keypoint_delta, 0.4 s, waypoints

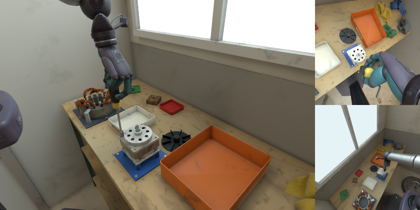R -152 240 507, -45 88 16, 78 47 -42, 33, tips 16 24 124, 24 72 125, 6 72 125, -10 42 56, -22 42 51. Base. Camera 1360, -3 51 86, 100 5 0

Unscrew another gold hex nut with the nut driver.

R483501564546506335516492421t499514497i499490498m500490497r500501499l501499501 B500500500
